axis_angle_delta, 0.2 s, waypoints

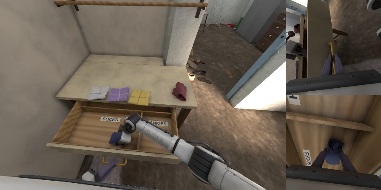R 380 169 662, 0 37 -93, -100 -1 0, 53. L 239 177 658, 73 -41 -55, -61 -1 -79, 11. Base. Head 6 49. Camera 149 8 1355, 66 7 -75, 10 -100 0

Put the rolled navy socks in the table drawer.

right rotation: -0.33 0.44 -0.83 0.3; gripper: 6.9
left position: -0.8 0.5 0.2; rotation: 0.33 0.74 -0.58 1.1; gripper: 0.0
base: 0.1 0.0 0.0
